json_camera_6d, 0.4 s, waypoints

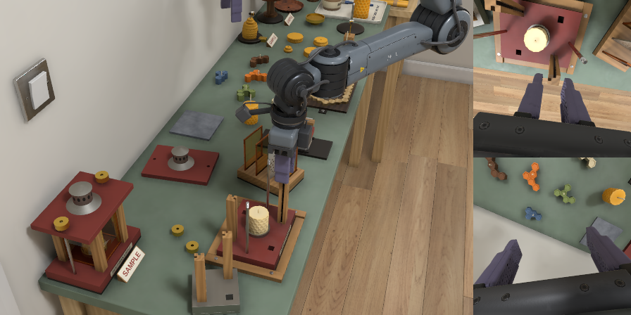R -17 -418 1562, 0 80 60, 29 58 -76, 94. L 98 29 1123, 0 80 60, 34 -56 75, 28. Base. Camera 869, 0 -80 -60
{"right": {"position": [-0.017, -0.418, 1.562], "rotation": [0.956, -0.181, 0.231, 0.294, 0.576, -0.763], "gripper": 0.094}, "left": {"position": [0.098, 0.029, 1.123], "rotation": [-0.940, -0.204, 0.274, 0.342, -0.564, 0.752], "gripper": 0.028}, "base": [0.000, 0.000, 0.000]}

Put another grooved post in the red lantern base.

{"right": {"position": [-0.017, -0.418, 1.562], "rotation": [0.956, -0.180, 0.231, 0.293, 0.576, -0.763], "gripper": 0.094}, "left": {"position": [0.057, 0.041, 1.066], "rotation": [-0.725, -0.411, 0.553, 0.689, -0.437, 0.579], "gripper": 0.032}, "base": [0.000, 0.000, 0.000]}
